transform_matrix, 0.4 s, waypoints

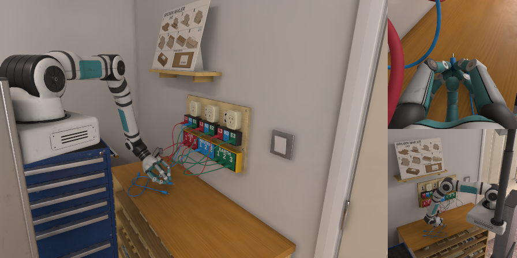R 575 -4 42, 7 -76 -65, -63 47 -61, 16, tips 0 -18 147, 18 -6 147, 7 6 144, 12 -17 93, -6 -4 143. Camera -250 -697 593, 81 53 -26, 55 -84 2
matrix: -0.772 -0.632 0.067 0.575 -0.452 0.472 -0.756 -0.004 0.446 -0.614 -0.651 0.042; gripper: 0.016; thumb: 0.000 -0.018 0.147; index: 0.018 -0.006 0.147; middle: 0.007 0.006 0.144; ring: 0.012 -0.017 0.093; little: -0.006 -0.004 0.143

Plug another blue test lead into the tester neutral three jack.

matrix: -0.772 -0.632 0.067 0.574 -0.452 0.473 -0.756 -0.004 0.446 -0.614 -0.651 0.054; gripper: 0.014; index: 0.017 -0.005 0.147; middle: -0.005 -0.004 0.134; ring: 0.013 -0.017 0.093; little: 0.008 0.005 0.132
